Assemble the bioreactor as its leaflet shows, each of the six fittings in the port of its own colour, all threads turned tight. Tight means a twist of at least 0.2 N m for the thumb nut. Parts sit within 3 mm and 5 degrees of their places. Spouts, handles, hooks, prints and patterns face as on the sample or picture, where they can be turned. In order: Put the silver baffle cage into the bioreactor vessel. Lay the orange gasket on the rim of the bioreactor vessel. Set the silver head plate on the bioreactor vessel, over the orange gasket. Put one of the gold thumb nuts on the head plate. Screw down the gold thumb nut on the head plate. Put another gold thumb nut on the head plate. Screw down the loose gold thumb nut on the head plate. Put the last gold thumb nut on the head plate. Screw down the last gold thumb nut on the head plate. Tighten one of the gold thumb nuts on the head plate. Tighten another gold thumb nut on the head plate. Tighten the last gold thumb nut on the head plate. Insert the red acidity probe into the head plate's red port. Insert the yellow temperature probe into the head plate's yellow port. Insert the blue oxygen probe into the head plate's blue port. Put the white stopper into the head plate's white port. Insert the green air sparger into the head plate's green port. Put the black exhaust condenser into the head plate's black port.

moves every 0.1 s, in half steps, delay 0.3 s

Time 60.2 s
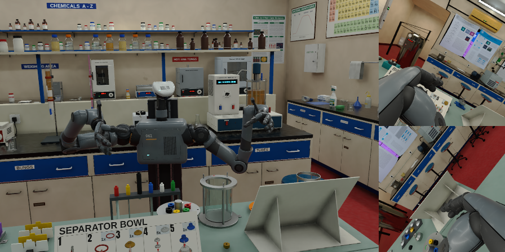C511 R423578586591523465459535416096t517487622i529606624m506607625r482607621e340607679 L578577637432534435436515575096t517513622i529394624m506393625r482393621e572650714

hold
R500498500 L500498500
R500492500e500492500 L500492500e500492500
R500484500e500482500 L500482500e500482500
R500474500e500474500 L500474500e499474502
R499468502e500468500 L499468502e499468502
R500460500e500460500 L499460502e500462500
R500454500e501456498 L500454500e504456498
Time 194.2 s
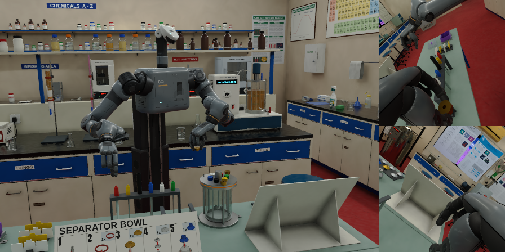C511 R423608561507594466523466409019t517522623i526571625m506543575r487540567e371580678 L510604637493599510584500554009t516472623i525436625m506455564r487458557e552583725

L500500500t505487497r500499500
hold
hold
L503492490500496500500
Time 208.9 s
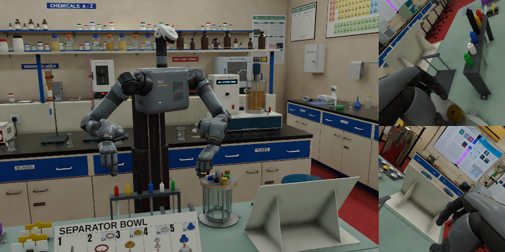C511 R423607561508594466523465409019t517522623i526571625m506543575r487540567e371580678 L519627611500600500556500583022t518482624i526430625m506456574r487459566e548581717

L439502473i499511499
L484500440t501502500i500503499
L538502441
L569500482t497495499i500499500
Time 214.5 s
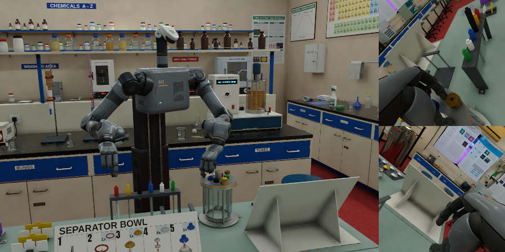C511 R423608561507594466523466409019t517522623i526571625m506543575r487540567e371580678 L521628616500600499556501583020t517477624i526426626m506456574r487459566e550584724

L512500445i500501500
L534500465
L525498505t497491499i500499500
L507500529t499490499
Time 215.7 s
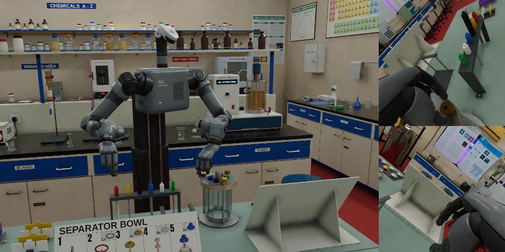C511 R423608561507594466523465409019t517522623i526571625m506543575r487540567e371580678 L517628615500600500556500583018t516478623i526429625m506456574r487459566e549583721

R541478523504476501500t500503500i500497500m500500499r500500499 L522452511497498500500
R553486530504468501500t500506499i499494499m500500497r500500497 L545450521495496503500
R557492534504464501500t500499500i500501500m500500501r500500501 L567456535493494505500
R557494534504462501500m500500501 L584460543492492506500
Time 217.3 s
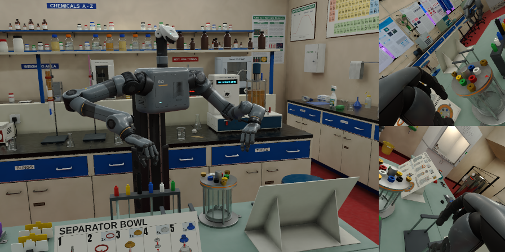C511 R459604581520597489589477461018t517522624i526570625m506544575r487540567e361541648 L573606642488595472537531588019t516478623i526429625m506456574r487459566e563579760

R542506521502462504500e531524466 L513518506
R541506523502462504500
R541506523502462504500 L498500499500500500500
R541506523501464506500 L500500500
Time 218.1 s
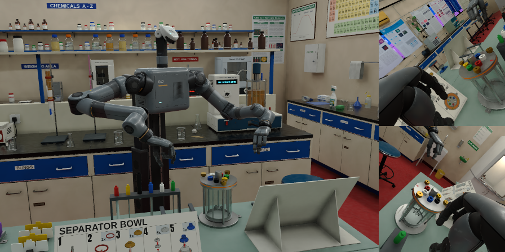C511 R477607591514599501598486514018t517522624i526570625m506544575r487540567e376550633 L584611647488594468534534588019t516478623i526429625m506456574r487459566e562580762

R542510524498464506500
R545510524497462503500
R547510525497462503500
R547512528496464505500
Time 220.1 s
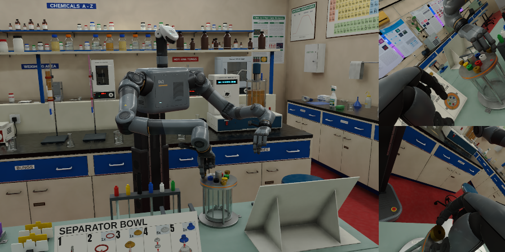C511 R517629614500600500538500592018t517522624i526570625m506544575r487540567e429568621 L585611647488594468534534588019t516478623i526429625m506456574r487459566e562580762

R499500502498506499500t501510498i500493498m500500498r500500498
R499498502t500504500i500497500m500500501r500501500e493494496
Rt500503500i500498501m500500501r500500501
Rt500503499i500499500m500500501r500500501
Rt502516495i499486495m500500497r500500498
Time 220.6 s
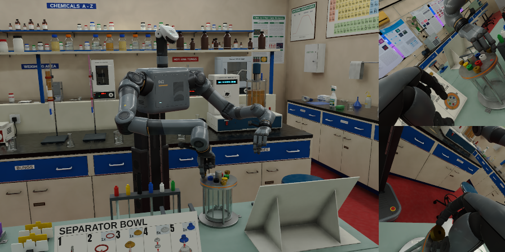C511 R517629614501600499540500592013t517527623i525568624m506544574r487540566e428568621 L585611647488594468534534588019t516478623i526429625m506456574r487459566e562580762

Rt503528489i498475489r500500497
Rt504530488i498474488m500500497r500500497
Rt504530488i498473488m500500497r500500497
Rm500500497r500500497
Rm500500497r500500497
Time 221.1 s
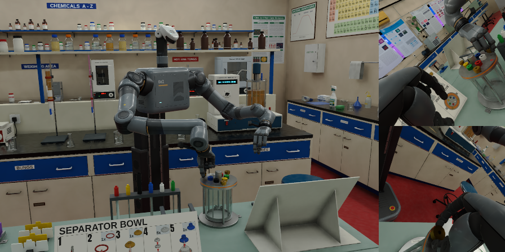C511 R517629614501600499541501591008t516530623i525564623m506544573r487541565e428568620 L585611647488594468534534588019t516478623i526429625m506456574r487459566e562580762

Rt506530488m500500497r500500497
R502498501500502500500
R500498500500516500500m500500497r500501497
R500498500500530500500
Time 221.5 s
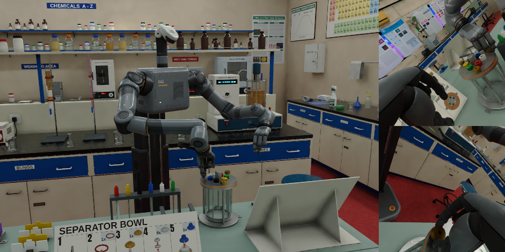C511 R516629614501600499541500591007t515530623i525564623m506544569r487541561e428568620 L584611647488594468534534588019t516478623i526429625m506456574r487459566e562580762

R500498500501536498500
R503498500501536498500t508530488m500501498r500501499
R503498500500536500500 L500500500
R503498500500538500500
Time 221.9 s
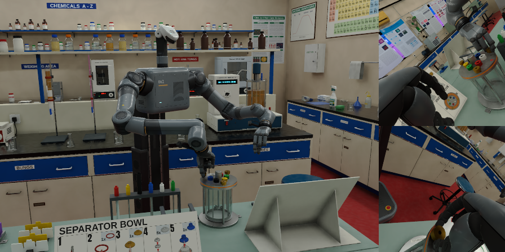C511 R516629614501600499554500584006t513531622i525563623m506544565r487541558e423569621 L585611647488594468534534588019t516478623i526429625m506456574r487459566e562580762

R501498498500538500500t512530488r500501499
R501498498498536499500
R503498500498528499500
R503498500500518500500
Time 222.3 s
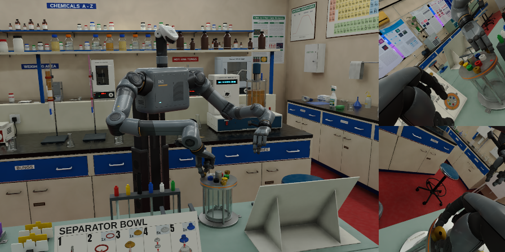C511 R516629614501600500575500567006t511531622i525563623m506545564r486542557e416570623 L584611647488594468534534588019t516478623i526429625m506456574r487459566e562580762

R504498498500512500500
R503498500500510500500t514530487
R503498500500510500500
R503498500500510500500
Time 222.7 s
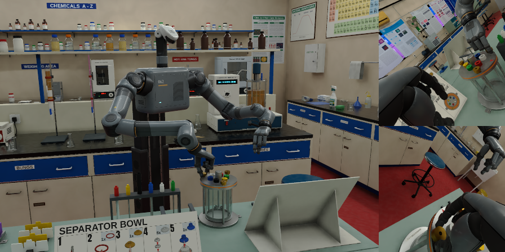C511 R516629614500600499585500553006t511531622i525563623m506545564r486543556e412571624 L584611647488594468534534588019t516478623i526429625m506456574r487459566e562580762

R503498500498510499500
R503498500498510499500
R503498500500510500500
R502500501500500500500t514531487 B500500500
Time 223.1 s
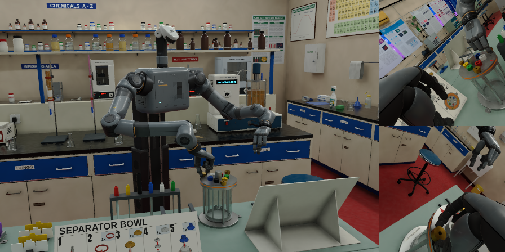C511 R516629614500600499588500547007t512531622i525563623m506545564r486543556e411572625 L584611647488594468534534588019t516478623i526429625m506456574r487459566e562580762

hold
hold
hold
hold
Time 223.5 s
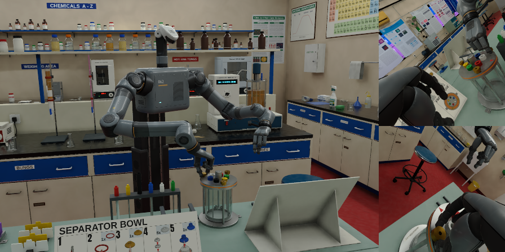C511 R516629614501600499589500545007t512530622i525563623m506545564r486543556e411572625 L584611647488594468534534588019t516478623i526429625m506456574r487459566e562580762

Rt512527490i498477491
R502498501t506512497i499490497
Rt500499500i500500499
Rt500499500i500501500
Rt500499500i500502500
Rt501499499i500502500
hold
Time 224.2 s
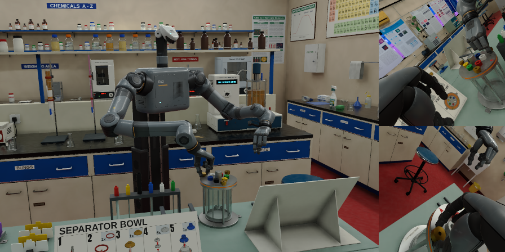C511 R516628614501600499589500545010t512528623i525564623m506545564r486543556e411572625 L585611647488594468534534588019t516478623i526429625m506456574r487459566e562580762

Ri500500499
Ri500498500
Rt501501500i500497500
R500496500
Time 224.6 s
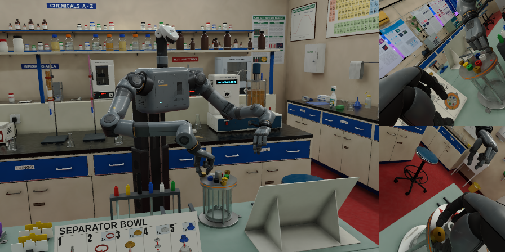C511 R516628614501600499589500545012t512526622i525565623m506545564r486543556e411572625 L585611647488594468534534588019t516478623i526429625m506456574r487459566e562580762

R500482500t505501501i500502501m500499511r500497510
R502466501t504503500i500501500m500500506r500499505
R516460503500508500500t500501500i500499500m500501500r500501500
R535464508500516500500t498498500i500501500m500500496r500501496
R552472512500524500500t499496501i500503501m500499501r500499501
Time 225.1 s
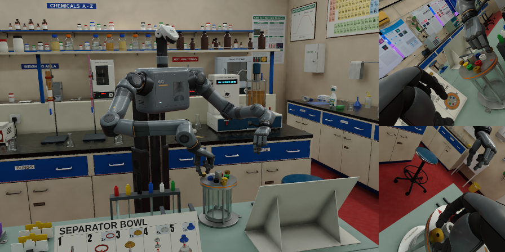C511 R516625614501600499589500545011t516527623i525566624m506544571r487541562e410571624 L585611647488594468534534588019t516478623i526429625m506456574r487459566e562580762

R561482514500530500500t501496501i500504501m500499505r500499505
R565490515500534500500t502497501i500503501m500500506r500499506
R564498514500536500500i500502500m500500504r500499505
R564506514500534500500m500500503
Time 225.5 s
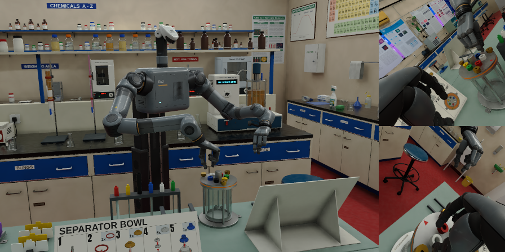C511 R526619616501600499596500529015t515524623i525568625m506543570r487541561e416572624 L584611647488594468534534588019t516478623i526429625m506456574r487459566e562580762

R561514514498532499500t501500500i500501500
R546526510498524499500t501500500
R529536506498514499500
R513538503
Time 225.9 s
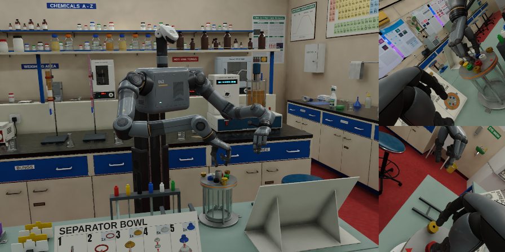C511 R540620619500600499600500504017t516523624i526570625m506543575r487540566e428577628 L584611647488594468534534588019t516478623i526429625m506456574r487459566e562580762

R502536501
R498522499
hold
hold
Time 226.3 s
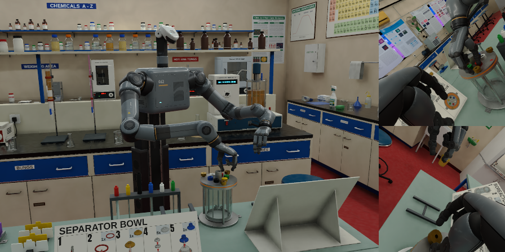C511 R544627620500600499600500498017t517523624i526570625m506543575r487540566e431580631 L585611647488594468534534588019t516478623i526429625m506456574r487459566e562580762

hold
R499500502501514498500t500503500i500498500
R497500500501528498500t500507499i499494499m500500499r500500499
R497500500500532500500t500502500i500499500m500501500r500500501
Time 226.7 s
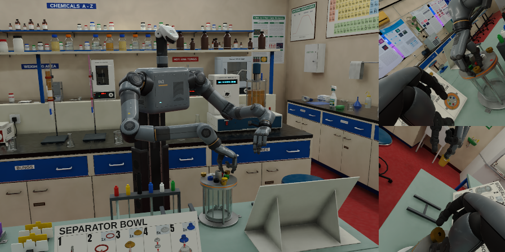C511 R544628620501600499600499498017t517523624i526570625m506543575r487540566e431581631 L585611647488594468534534588019t516478623i526429625m506456574r487459566e562580762

R500500500500532500500t500499500
R502500501500532500500m500500501r500500501
R499502502502532501500t500498500
R497500500500532500500t500499500
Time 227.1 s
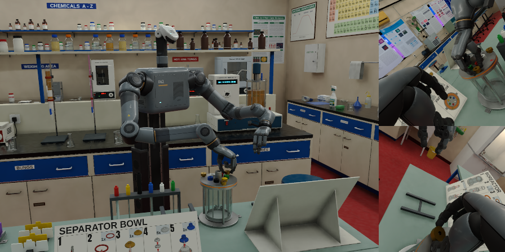C511 R544628620501600499597499477014t517525624i525568625m506544575r487540567e431585636 L584611647488594468534534588019t516478623i526429625m506456574r487459566e562580762

R498500499500530500500
R498500499499518502500
R500500500499506502500
hold
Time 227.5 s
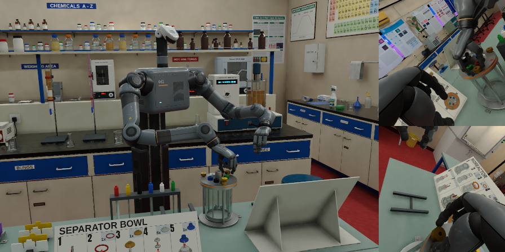C511 R543629620501600500589499454016t517524624i525568625m506544575r487540567e432588641 L585611647488594468534534588019t516478623i526429625m506456574r487459566e562580762

Rt500503500i500498500
Rt500505500i499496500
Rt500505500i499495500
Rt500499500i499495500
Rt500501500i500499500
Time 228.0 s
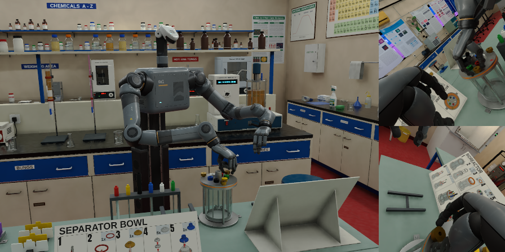C511 R543629620500600500588500452015t517524624i525568625m506544575r487540567e433589642 L585611647488594468534534588019t516478623i526429625m506456574r487459566e562580762

Rt501513497i499488496m500500498r500500498
Rt503526492i498477490m500500497r500500497
Rt504533487i497470485m500500497r500500497
Rm500500497r500500497
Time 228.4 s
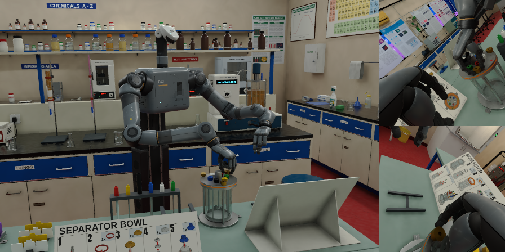C511 R543629620500600499588500452012t516526624i525565625m506544575r487540567e433589642 L585611647488594468534534588019t516478623i526429625m506456574r487459566e562580762

Rt506532487i497470485m500500497r500500497
Rm500500497r500500497
Rt509531487m500500497r500500497
hold
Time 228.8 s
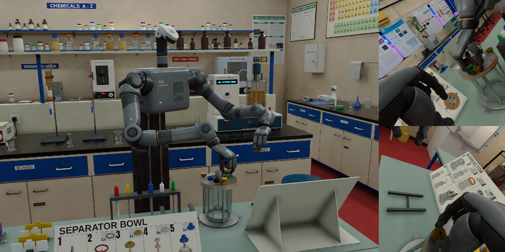C511 R543629620500600500588500452007t513530623i525562624m506544571r487540563e433589642 L585611647488594468534534588019t516478623i526429625m506456574r487459566e562580762

Rm500500497r500501497
hold
Rm500500497r500501498
hold
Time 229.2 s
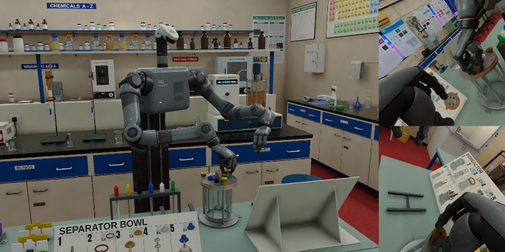C511 R543629620500600500588500452007t513530623i525562624m506544568r487540560e433589642 L585611647488594468534534588019t516478623i526429625m506456574r487459566e562580762

R500498497500502500500
R498500499500514500500t510532487m500501498r500501499
R498502499500528500500
R498502499500536500500
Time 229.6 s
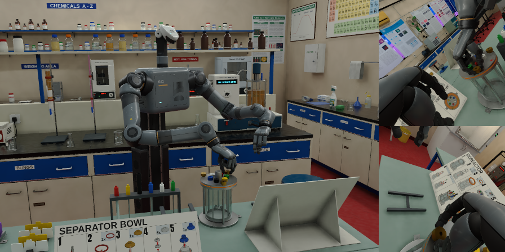C511 R543629620500600500588500452007t513530623i525562624m506544565r487541557e433589642 L585611647488594468534534588019t516478623i526429625m506456574r487459566e562580762

R498500499500538500500
R500500500500538500500
R500502500500538500500
R499500502500536500500
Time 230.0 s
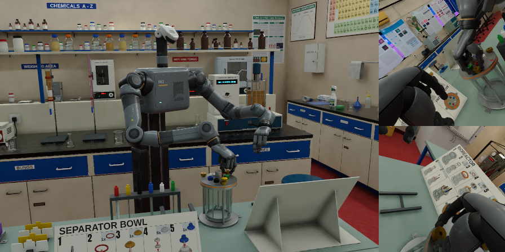C511 R543629620500600500576500435007t514530623i525562624m506545563r486542557e436591647 L585611647488594468534534588019t516478623i526429625m506456574r487459566e562580762

R499500502499536502500e523498506
R499502502500534503500e520490491
R499502502500530500500e518488484
R499502502500528500500t511532487e517488486
